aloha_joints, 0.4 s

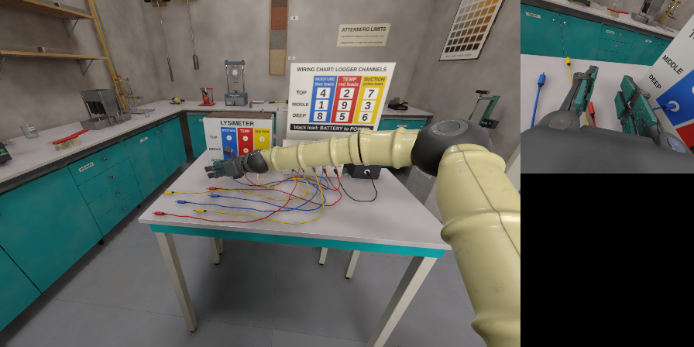R joints 114 15 62 89 9 -4 105, 854 275 945, 34 87 -36, 93 -37 0, 41. Torso joints 442. Base. Camera 141 9 1318, 88 9 -47, 10 -99 0
[1.983, 0.254, 1.074, 1.553, 0.149, -0.072, 1.831, 0.36, 0.442, 0.000, 0.000, 0.000]

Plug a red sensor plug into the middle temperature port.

[1.886, 0.273, 1.138, 1.504, 0.096, -0.253, 1.735, 0.36, 0.442, 0.000, 0.000, 0.000]
